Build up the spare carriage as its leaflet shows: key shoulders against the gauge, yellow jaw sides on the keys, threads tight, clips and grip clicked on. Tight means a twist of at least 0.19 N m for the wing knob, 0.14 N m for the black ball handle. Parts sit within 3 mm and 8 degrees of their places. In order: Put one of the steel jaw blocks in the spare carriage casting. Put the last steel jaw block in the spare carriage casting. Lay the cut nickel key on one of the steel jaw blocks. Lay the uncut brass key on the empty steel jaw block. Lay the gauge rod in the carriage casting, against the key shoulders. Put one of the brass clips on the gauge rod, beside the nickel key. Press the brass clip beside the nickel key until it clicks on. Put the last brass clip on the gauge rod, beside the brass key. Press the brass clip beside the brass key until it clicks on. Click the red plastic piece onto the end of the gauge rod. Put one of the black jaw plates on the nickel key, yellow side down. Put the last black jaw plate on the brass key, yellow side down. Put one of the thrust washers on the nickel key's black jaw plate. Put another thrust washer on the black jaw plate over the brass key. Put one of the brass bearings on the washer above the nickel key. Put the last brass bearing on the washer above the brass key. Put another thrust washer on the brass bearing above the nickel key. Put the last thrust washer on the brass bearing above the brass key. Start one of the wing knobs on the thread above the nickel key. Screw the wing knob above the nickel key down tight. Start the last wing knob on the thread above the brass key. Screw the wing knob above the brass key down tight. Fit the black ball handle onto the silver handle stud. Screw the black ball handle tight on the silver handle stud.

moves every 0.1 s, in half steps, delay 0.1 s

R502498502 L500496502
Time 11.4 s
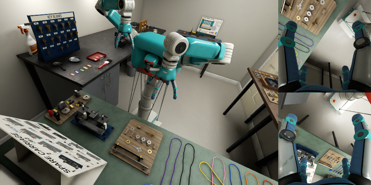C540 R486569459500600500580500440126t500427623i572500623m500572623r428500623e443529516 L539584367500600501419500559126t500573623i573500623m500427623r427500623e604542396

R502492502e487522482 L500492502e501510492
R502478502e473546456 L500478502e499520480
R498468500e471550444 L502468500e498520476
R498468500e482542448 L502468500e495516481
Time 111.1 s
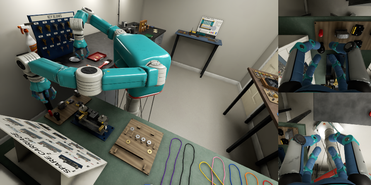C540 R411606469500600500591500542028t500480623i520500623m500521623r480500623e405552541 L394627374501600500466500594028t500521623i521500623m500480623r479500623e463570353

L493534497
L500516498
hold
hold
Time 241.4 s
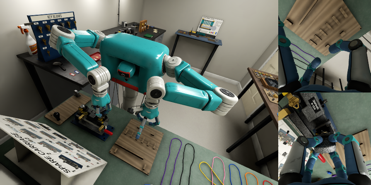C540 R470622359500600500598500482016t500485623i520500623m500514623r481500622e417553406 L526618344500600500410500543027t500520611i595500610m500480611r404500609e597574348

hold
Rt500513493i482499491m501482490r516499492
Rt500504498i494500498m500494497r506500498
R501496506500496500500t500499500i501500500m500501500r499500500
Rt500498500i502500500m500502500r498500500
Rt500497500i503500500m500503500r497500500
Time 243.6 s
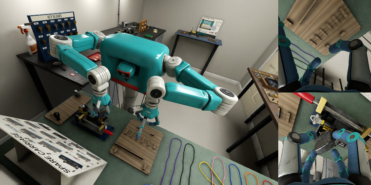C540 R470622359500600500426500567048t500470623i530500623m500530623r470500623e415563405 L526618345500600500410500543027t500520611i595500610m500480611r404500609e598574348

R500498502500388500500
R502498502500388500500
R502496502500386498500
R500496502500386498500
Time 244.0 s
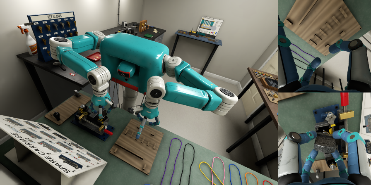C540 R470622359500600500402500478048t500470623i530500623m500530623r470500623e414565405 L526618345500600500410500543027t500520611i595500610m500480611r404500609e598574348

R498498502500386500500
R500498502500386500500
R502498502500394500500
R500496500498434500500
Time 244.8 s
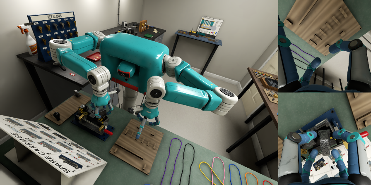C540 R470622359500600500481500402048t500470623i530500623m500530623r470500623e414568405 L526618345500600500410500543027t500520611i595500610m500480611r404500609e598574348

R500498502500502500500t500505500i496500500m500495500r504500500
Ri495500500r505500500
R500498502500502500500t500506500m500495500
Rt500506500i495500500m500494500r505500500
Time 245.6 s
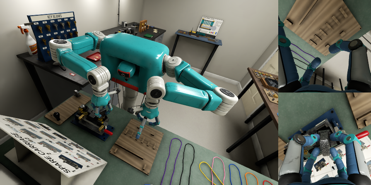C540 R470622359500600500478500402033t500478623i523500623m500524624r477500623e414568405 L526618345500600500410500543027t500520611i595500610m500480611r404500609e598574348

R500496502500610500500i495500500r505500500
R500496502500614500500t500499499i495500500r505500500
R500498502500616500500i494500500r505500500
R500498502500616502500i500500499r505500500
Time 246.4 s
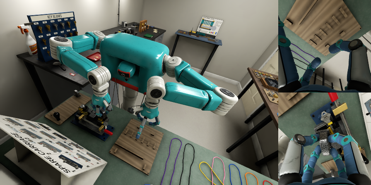C540 R470622359500600500404500529032t500479623i517500623m500525623r486500624e414565405 L526618345500600500410500543027t500520611i595500610m500480611r404500609e598574348

R500496502500616500500t500522487i468500478m500470482r530500477
R498496502500616500500t500523486i467500476m500469480r532500474
R498496502500616502500t500525484i464500472m500466477r534500470
R498496502500616502500t500527482i462500468m500464473r537500466
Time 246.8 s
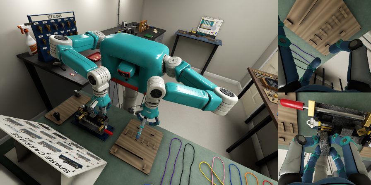C540 R470623359501600500460500592026t500482622i515500622m500521622r487500623e415563405 L526618345500600500410500543027t500520611i595500610m500480611r404500609e597574348

R498496502500616500500
R496496503500616500500e503478504
R497496505500614502500
R499496504500616502500
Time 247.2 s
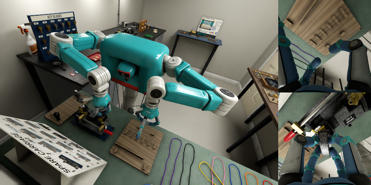C540 R470623359501600500534500594025t500482622i515500622m500521622r487500623e416559406 L526618345500600500410500543027t500520611i595500610m500480611r404500609e597574348

R497496505500616500500
R497496507500610500500
R499496506500586502500
R499494506500558502500
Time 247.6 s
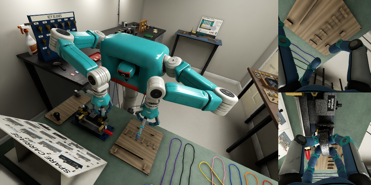C540 R470623358500600500597500526026t500482622i515500622m500521622r487500623e417556406 L526618344500600500410500543027t500520611i595500610m500480611r404500609e597574348

R499494506500532500500
hold
hold
Rt500521488i469500479m500470482r531500476
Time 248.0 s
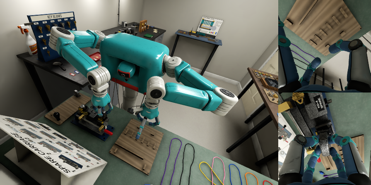C540 R470623358500600500600500500026t500482622i515500622m500522622r487500623e417555406 L526618344500600500410500543027t500520611i595500610m500480611r404500609e597574348

Rt500507497i488500495m500489496r512500494
Rt500499500i501500500m500501500r499500500
Rt500498500i502500500m500502500r498500500
Rt500497499i503500499m500503499r497500499
Rt500496499i503500499m500503499r496500499
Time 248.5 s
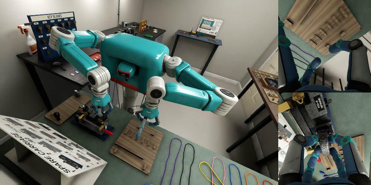C540 R470622358500600500600500499030t500480623i517500623m500524623r485500624e417554406 L526618344500600500410500543027t500520611i595500610m500480611r404500609e598574348

Rt500494500i508500500m500506500r489500500
Rt500494500m500506500r490500500
Rt500495501m500504501r493500500
Rm500499501
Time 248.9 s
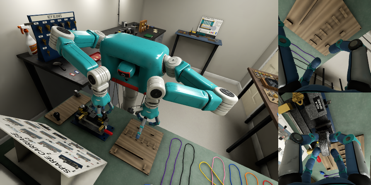C540 R470622359500600500600500499041t500474622i523500623m500529622r477500623e417554406 L526618345500600500410500543027t500520611i595500610m500480611r404500609e598574348

Rt500501500m500496500
Rt500503500m500496500
R500494502m500497500
R500474502
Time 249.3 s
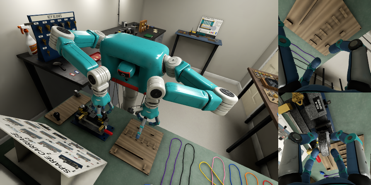C540 R470622359500600500600500499043t500472623i525500623m500528623r474500623e417554406 L526618345500600500410500543027t500520611i595500610m500480611r404500609e598574348

R497452507
R480446525500498500500
R459454547500496500500
R435482567500494500500
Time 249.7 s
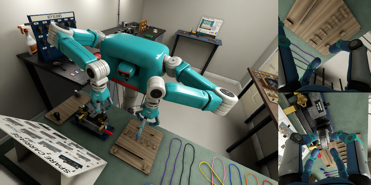C540 R469616360500600500600500499038t500474623i526500623m500526623r474500623e414550409 L526618345500600500410500543027t500520611i595500610m500480611r404500609e597574348

R423514581502492500500
R418530585502492500500
R418532585500492500500
R418532585500492502500
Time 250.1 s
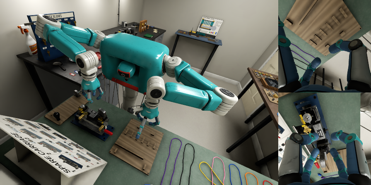C540 R452616377500600500600500504038t500474623i526500623m500526623r474500623e395547420 L526618345500600500410500543027t500520611i595500610m500480611r404500609e598574348

R420532587502492502500
R420530585502492500500
R420530585500494500500
R418532585500494500500
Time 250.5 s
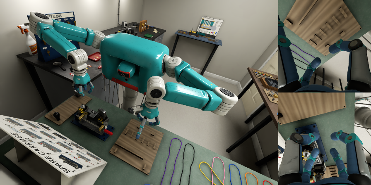C540 R434623396500600500599500511038t500474623i526500623m500526623r474500623e378550437 L526618345500600500410500543027t500520611i595500610m500480611r404500609e598574348

R422530583500492500500
R427528578500492502500
R437524566502494502500
R462526542502496500500
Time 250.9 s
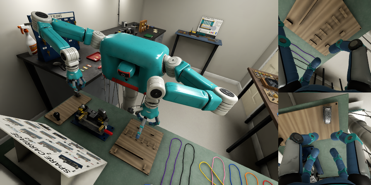C540 R417630413500600499599500516038t500474623i526500623m500526623r474500623e366553460 L526618345500600500410500543027t500520611i595500610m500480611r404500609e598574348

R483526519
R495514505
R498502502
R500498502
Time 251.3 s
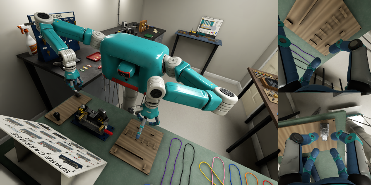C540 R412635419500600500598500518038t500474623i526500623m500526623r474500623e364556468 L526618345500600500410500543027t500520611i595500610m500480611r404500609e598574348

hold
hold
hold
R502498500
hold
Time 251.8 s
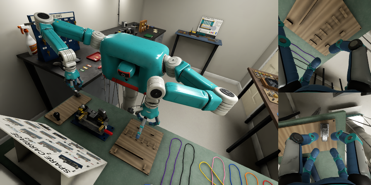C540 R412635419500600500598500518038t500474623i526500623m500526623r474500623e364556468 L526618345500600500410500543027t500520611i595500610m500480611r404500609e598574348

hold
R500498500
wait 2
R502518502e500504490
R502540502
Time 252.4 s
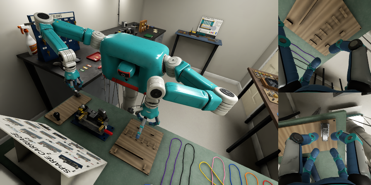C540 R412636419500600500598500518038t500474623i526500623m500526623r474500623e364556467 L526618345500600500410500543027t500520611i595500610m500480611r404500609e597574348

R500550500
R500550500
R500540502
R500524502
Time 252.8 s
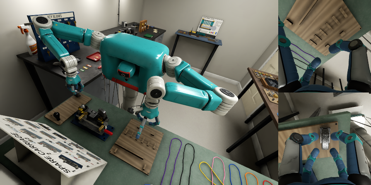C540 R412646419500600500598500518038t500474623i526500623m500526623r474500623e363561463 L526618345500600500410500543027t500520611i595500610m500480611r404500609e598574348

R500510502
hold
hold
hold
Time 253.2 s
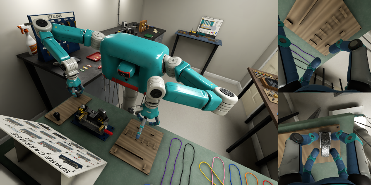C540 R412650419500600500598500518038t500474623i526500623m500526623r474500623e363564462 L526618345500600500410500543027t500520611i595500610m500480611r404500609e598574348

Rt500504500i495500500m500496500r504500500
hold
Rt500504500m500496500
Rt500504500i495500500m500495500r504500500
Rt500504500i495500500r504500500
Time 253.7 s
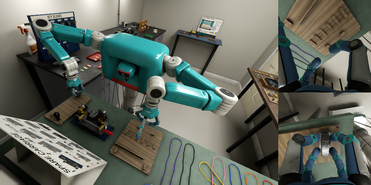C540 R412650419500600500598500518030t500479623i522500623m500522623r477500623e363564462 L526618345500600500410500543027t500520611i595500610m500480611r404500609e598574348

Rt500504500i495500500m500495500r504500500
Rt500501500i499500500m500495500r504500500
Rt500499500i500500499m500499500r505500500
Rt500506497i490500495m500491496r508500496
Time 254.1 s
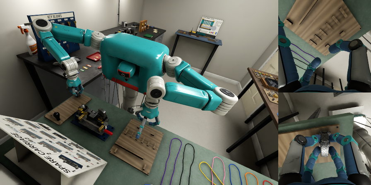C540 R412650419500600500598500518025t500481623i519500624m500519624r481500623e363564462 L526618345500600500410500543027t500520611i595500610m500480611r404500609e598574348

Rt500517491i475500486m500477487r521500488
Rt500526484i465500475m500466475r532500476
Rt500526483i465500473m500465473r534500474
Ri465500474r533500475
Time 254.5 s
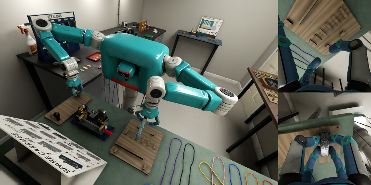C540 R412650419500600500598500518020t500484622i517500622m500517622r483500622e363564462 L526618345500600500410500543027t500520611i595500610m500480611r404500609e598574348

Rt500524484
hold
hold
R502476500
R506456497500494500500
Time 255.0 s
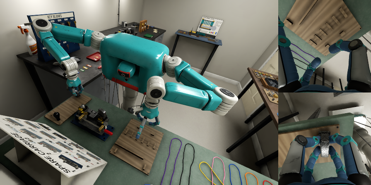C540 R412649419500600500598500518019t500484622i516500622m500517622r483500622e363564462 L526618345500600500410500543027t500520611i595500610m500480611r404500609e598574348

R510454488500466500500
R513464480500434500500e509478480
R518470471500412500500e510482470
R519474469500404500500e513484466
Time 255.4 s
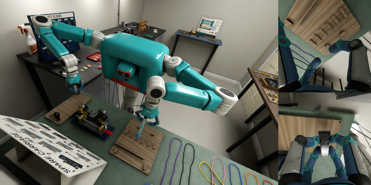C540 R414641416500600500587500549019t500484622i516500622m500517622r483500622e364559461 L526618345500600500410500543027t500520611i595500610m500480611r404500609e597574348

R521474468500400500500e515488463
R521472468500400500500e515488465
R521472468498400500500e515490467
R521474468498400498500e516492469
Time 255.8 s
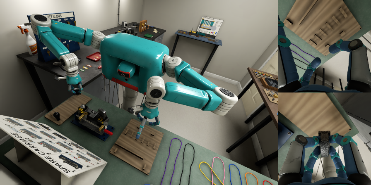C540 R418636408500600501530499595019t500484622i516500622m500517622r483500622e367556453 L526618345500600500410500543027t500520611i595500610m500480611r404500609e597574348

R521474468500400498500
R521472468500400500500
R521472468500400500500
R521472468500402500500
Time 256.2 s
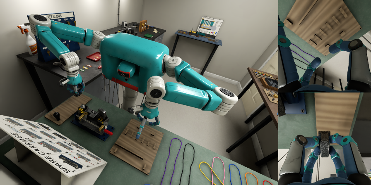C540 R423630401500600500457500590019t500484622i516500622m500517622r483500622e370555447 L526618345500600500410500543027t500520611i595500610m500480611r404500609e598574348

R521474468498402500500e518494471
R521474468498400500500e520492471
R521472468500400500500e518498471
R521472468500400500500e516500473
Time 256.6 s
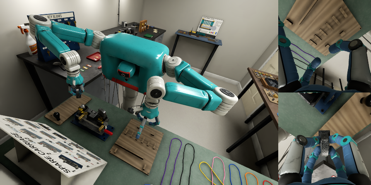C540 R428625394500600500407500537019t500484622i516500622m500516622r483500622e374554440 L526618345500600500410500543027t500520611i595500610m500480611r404500609e598574348

R521474468500400500500e516504473
R521472468500400500500e518502473
R521472468500400500500e518504473
R521472468500400500500e520502473
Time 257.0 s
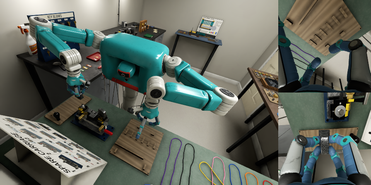C540 R432620386499600500407499463019t500484622i516500622m500516622r483500622e378554434 L526618345500600500410500543027t500520611i595500610m500480611r404500609e597574348

R521474468500400498500e520502475
R521474468500400498500
R521474468500402500500
R520474471498408500500
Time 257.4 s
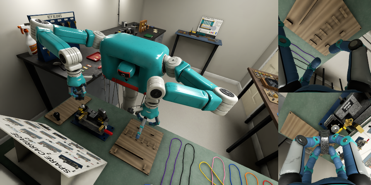C540 R436615380500600500449500414019t500484622i516500622m500516622r483500622e382555428 L526618345500600500410500543027t500520611i595500610m500480611r404500609e597574348

R516478475498420500500
R513486482500434500500
R510500488500458500500
R505510495500480500500t500523485i466500474r533500474
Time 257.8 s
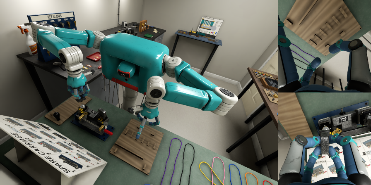C540 R440611374500600500511500401019t500484622i516500622m500516622r483500622e387556424 L526618345500600500410500543027t500520611i595500610m500480611r404500609e597574348

R502510500
hold
hold
hold
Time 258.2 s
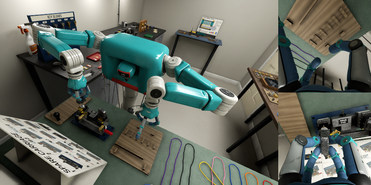C540 R440613373500600500516500401019t500484622i516500622m500516622r483500622e387558422 L526618345500600500410500543027t500520611i595500610m500480611r404500609e597574348

R500496502
hold
hold
R501496504
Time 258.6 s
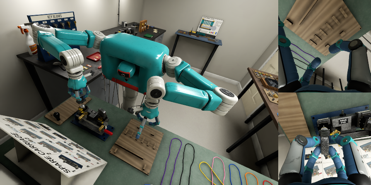C540 R440613373500600500516500401019t500484622i516500622m500516622r483500622e387558422 L526618345500600500410500543027t500520611i595500610m500480611r404500609e597574348

hold
R500496502
hold
R500498500
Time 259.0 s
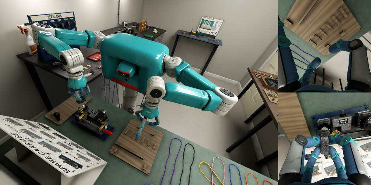C540 R440613373500600500516500401019t500484622i516500622m500516622r483500622e387558423 L526618345500600500410500543027t500520611i595500610m500480611r404500609e597574348

R502510500502500500500
R502522498504500499500e505508493
R502522500t500523486m500466472
R502516500
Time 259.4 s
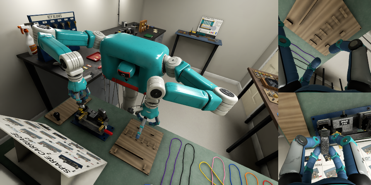C540 R440617373501600502516502401019t500484622i516500622m500516622r483500622e388559422 L526618345500600500410500543027t500520611i595500610m500480611r404500609e597574348

R500514502
R500514502
R500516502
hold
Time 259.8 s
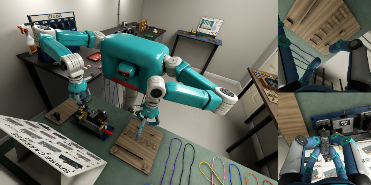C540 R440618373501600501516501401019t500484622i516500622m500516622r483500622e388560422 L527618345500600500410500543027t500520611i595500610m500480611r404500609e597574348

Rt500524484i465500473m500466474r533500475
hold
R500512502
R500498502
R500482502
R500470502
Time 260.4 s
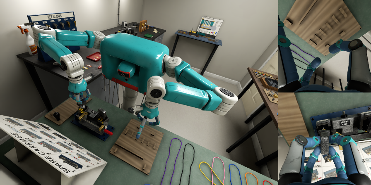C540 R440618373501600502516501401019t500484622i516500622m500516622r483500622e388560422 L526618345500600500410500543027t500520611i595500610m500480611r404500609e597574348

R501466504
R501478504
hold
R500496500
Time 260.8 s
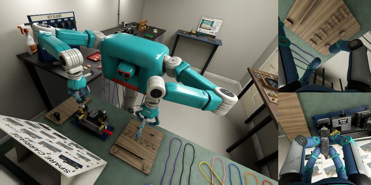C540 R440613373501600502516502401019t500484622i516500622m500516622r483500622e388557422 L526618345500600500410500543027t500520611i595500610m500480611r404500609e597574348

hold
R502498502
R502512502503500495500
R500524500507500491500
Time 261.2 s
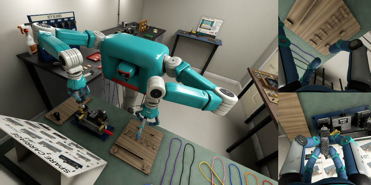C540 R440613373501600502516502401019t500484622i516500622m500516622r483500622e388557422 L526618345500600500410500543027t500520611i595500610m500480611r404500609e597574348

R498524500505500493500 L500498502
R500518502
R503514504
R503514504
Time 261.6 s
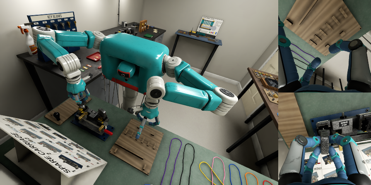C540 R440618372505600505516504401019t500484622i516500622m500516622r483500622e387561422 L526618345500600500410500543027t500520611i595500610m500480611r404500609e598574348

R500516502
hold
hold
R501498504
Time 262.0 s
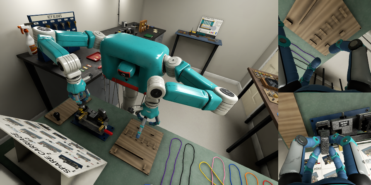C540 R440618372505600504516504401019t500484622i516500622m500516622r483500622e387562422 L527618345500600500410500543027t500520611i595500610m500480611r404500609e598574348

R503482504
R502470502
R500466502
R500478502
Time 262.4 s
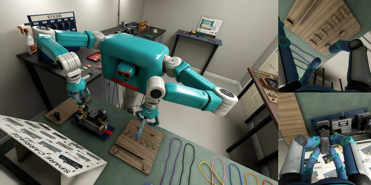C540 R440615373505600505516504401019t500484622i516500622m500516622r483500622e387560422 L526618345500600500410500543027t500520611i595500610m500480611r404500609e598574348

hold
hold
hold
hold
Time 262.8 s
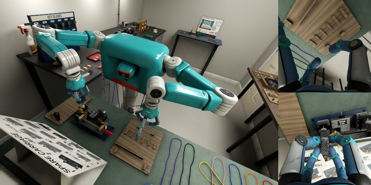C540 R440613373505600505516504401019t500484622i516500622m500516622r483500622e387559422 L526618345500600500410500543027t500520611i595500610m500480611r404500609e598574348

hold
R500510502
R498524500
R498524502502500500500
R500518502
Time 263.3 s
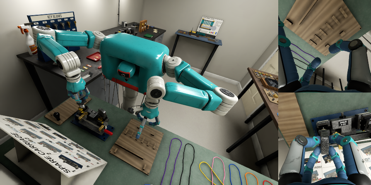C540 R440617373505600505516505401019t500484622i516500622m500516622r483500622e387560422 L526618345500600500410500543027t500520611i595500610m500480611r404500609e598574348

R502514502
R500514502
R500516502
hold
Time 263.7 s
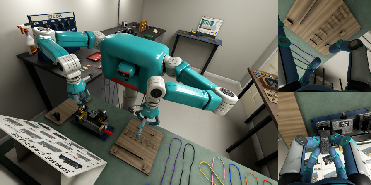C540 R440618373505600505516505401019t500484622i516500622m500516622r483500622e387562422 L527618345500600500410500543027t500520611i595500610m500480611r404500609e598574348

hold
R500498502e498496502
R500482502e499488504
R500470502e501482504
R500466502e501484504
